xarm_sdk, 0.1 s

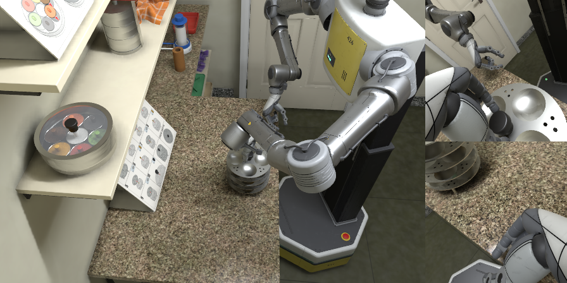R 246 -126 910, -42 55 -72, 88 5 -47, 13, tips 15 30 134, 16 72 136, 7 47 80, -11 44 71. L 463 85 1033, 1 2 -100, 60 80 2, 24, tips 14 -23 134, 17 -79 136, 7 -47 80, -11 -44 71. Base. Camera 745 899 2141, -11 -63 -77, -97 22 -4
right.set_servo_cartesian([246.2, -126.0, 910.2, -147.0, -30.5, 75.1])
right.set_gripper_position(109)
right.move_thumb(15.2, 30.0, 134.3)
right.move_index(16.0, 71.7, 135.7)
right.move_middle(7.2, 47.1, 80.0)
right.move_ring(-10.6, 43.5, 71.4)
left.set_servo_cartesian([463.0, 84.6, 1033.0, 179.1, -0.3, 143.1])
left.set_gripper_position(197)
left.move_thumb(14.0, -22.6, 134.0)
left.move_index(16.7, -78.5, 135.7)
left.move_middle(6.7, -47.1, 80.1)
left.move_ring(-10.7, -43.6, 71.5)
base.move(0.0, 0.0, 0.0)

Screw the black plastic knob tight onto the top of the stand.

right.set_servo_cartesian([246.1, -126.3, 909.9, -146.9, -30.5, 75.1])
right.set_gripper_position(107)
right.move_thumb(15.4, 29.6, 134.3)
right.move_index(15.8, 71.3, 135.6)
right.move_middle(7.1, 46.8, 79.8)
right.move_ring(-10.5, 43.5, 71.5)
left.set_servo_cartesian([462.3, 85.5, 1033.3, 179.4, 0.1, 164.6])
left.set_gripper_position(198)
left.move_thumb(13.7, -22.3, 134.0)
left.move_index(16.7, -78.2, 135.7)
left.move_middle(6.6, -47.2, 80.4)
left.move_ring(-10.7, -43.3, 70.8)
base.move(0.1, -0.1, 0.0)
